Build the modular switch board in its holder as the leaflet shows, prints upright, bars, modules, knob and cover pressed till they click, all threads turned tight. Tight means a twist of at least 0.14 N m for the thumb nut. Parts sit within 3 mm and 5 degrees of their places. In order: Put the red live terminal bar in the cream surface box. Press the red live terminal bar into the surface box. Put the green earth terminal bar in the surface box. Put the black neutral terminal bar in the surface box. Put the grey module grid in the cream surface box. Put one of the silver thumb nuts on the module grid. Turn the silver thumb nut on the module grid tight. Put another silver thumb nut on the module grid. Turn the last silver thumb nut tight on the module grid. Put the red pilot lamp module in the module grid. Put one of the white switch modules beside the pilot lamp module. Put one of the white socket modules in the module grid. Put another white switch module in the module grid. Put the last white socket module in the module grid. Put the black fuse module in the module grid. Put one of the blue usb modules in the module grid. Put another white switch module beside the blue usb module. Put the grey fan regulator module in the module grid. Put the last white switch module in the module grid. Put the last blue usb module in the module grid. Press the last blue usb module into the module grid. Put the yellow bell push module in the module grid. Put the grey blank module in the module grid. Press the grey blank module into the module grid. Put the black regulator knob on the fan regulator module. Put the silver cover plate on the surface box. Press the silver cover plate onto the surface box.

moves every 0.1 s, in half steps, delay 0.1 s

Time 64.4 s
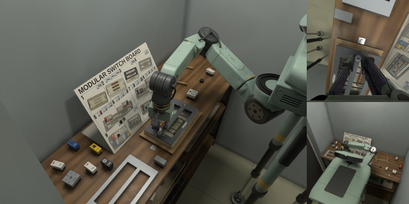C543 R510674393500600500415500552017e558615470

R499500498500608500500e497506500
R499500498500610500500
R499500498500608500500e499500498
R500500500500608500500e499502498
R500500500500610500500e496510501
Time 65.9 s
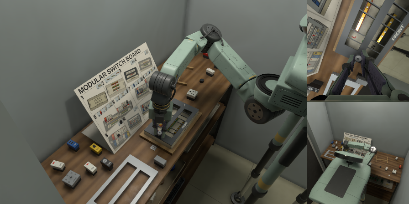C543 R510674393500600500599500485017e559611469

hold
R500500500500498500514
R500500500500488500500
R499500498500452500500
R499502498500414500500
R500502500500396500500
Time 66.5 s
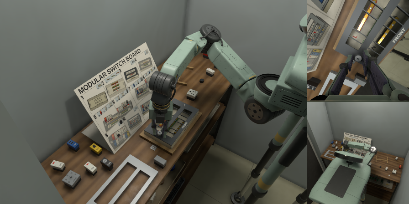C543 R509674393500600500600500510031e558615469

R502500499500394500500e484544506
R502500499500394500500
R500502500500394500500
R500500500500396500500
R502500499501394502500
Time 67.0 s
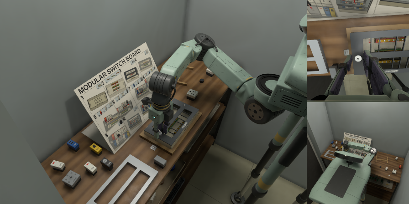C543 R510674393500600499546501589031e554625471

R502500499500394500500e496508498
R500500500500394500500
R501500502500396500500e498508501
R502500499500394500500e503490500
R501500502500394500500
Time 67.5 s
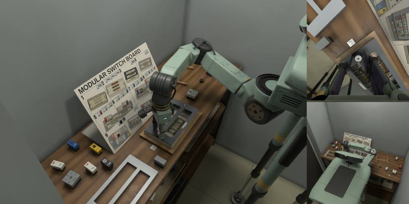C543 R510674393500600500450500587031e554627471

R501500502500396500500e501500502
R500500500500394500500e503492500
R500500500500392500500
R501500502500394500500e503500503
R498500501500392500500e503498503
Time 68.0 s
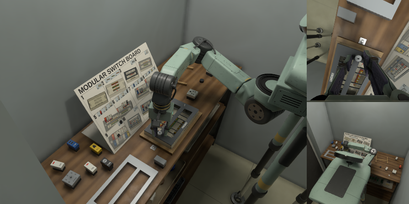C543 R510674393500600500400500505031e554627471

R498500501500396500500e499502498
R500500500500396500500e502494499
R500500500500394500500
R500500500500396500500e501500502
R498502501500394500500e503494500
